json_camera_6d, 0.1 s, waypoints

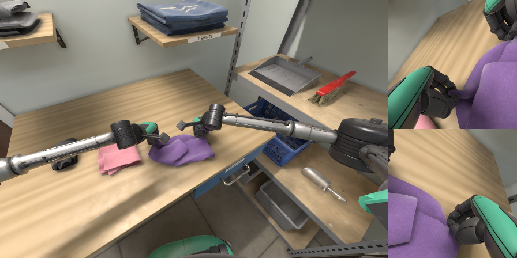R 21 37 647, 0 72 70, -27 -67 69, 0, tips 16 53 118, 22 57 125, 4 51 123, -13 52 122, -27 53 109. L -163 54 607, -2 62 79, -9 78 -61, 0, tips 18 -45 121, 21 -61 126, 4 -53 123, -13 -53 122, -28 -55 110. Base. Head -12 42. Camera 1318, 2 -67 -74
{"right": {"position": [0.021, 0.037, 0.647], "rotation": [-0.962, 0.189, -0.196, -0.273, -0.672, 0.688], "gripper": 0.000, "thumb": [0.016, 0.053, 0.118], "index": [0.022, 0.057, 0.125], "middle": [0.004, 0.051, 0.123], "ring": [-0.013, 0.052, 0.122], "little": [-0.027, 0.053, 0.109]}, "left": {"position": [-0.163, 0.054, 0.607], "rotation": [0.996, 0.082, -0.043, -0.091, 0.784, -0.614], "gripper": 0.000, "thumb": [0.018, -0.045, 0.121], "index": [0.021, -0.061, 0.126], "middle": [0.004, -0.053, 0.123], "ring": [-0.013, -0.053, 0.122], "little": [-0.028, -0.055, 0.110]}, "base": [0.000, 0.000, 0.000], "head": [-0.211, 0.734]}

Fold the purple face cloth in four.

{"right": {"position": [0.021, 0.035, 0.644], "rotation": [-0.962, 0.186, -0.201, -0.274, -0.668, 0.692], "gripper": 0.000, "thumb": [0.019, 0.067, 0.111], "index": [0.020, 0.040, 0.118], "middle": [0.004, 0.047, 0.121], "ring": [-0.013, 0.051, 0.122], "little": [-0.027, 0.053, 0.109]}, "left": {"position": [-0.163, 0.050, 0.603], "rotation": [0.996, 0.082, -0.043, -0.092, 0.784, -0.614], "gripper": 0.000, "thumb": [0.020, -0.068, 0.109], "index": [0.020, -0.040, 0.118], "middle": [0.004, -0.049, 0.121], "ring": [-0.013, -0.052, 0.122], "little": [-0.028, -0.054, 0.110]}, "base": [-0.001, 0.000, 0.000], "head": [-0.212, 0.734]}
